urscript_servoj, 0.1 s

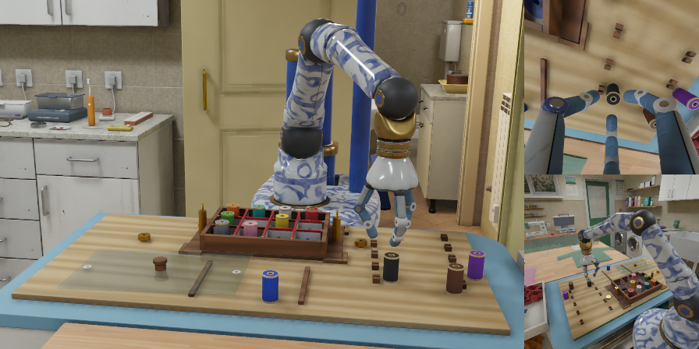R joints -12 35 17 77 -10 70 -48, 546 214 101, -1 1 -100, 20 98 0, 41, tips 0 -29 146, 25 14 146, -24 14 146. Torso joints 478. Base. Camera 1688 158 501, -96 -15 -25, -16 99 1
servoj([-0.2176, 0.6115, 0.3000, 1.3508, -0.1691, 1.2152, -0.8386])
rq_move(182)
set_thumb([0.000, -0.029, 0.146])
set_index([0.025, 0.014, 0.146])
set_middle([-0.024, 0.014, 0.146])
set_torso([0.478])
set_base([0.000, 0.000, 0.0000])

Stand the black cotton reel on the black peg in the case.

servoj([-0.2291, 0.6459, 0.2957, 1.3232, -0.1776, 1.1991, -0.8335])
rq_move(181)
set_middle([-0.025, 0.014, 0.147])
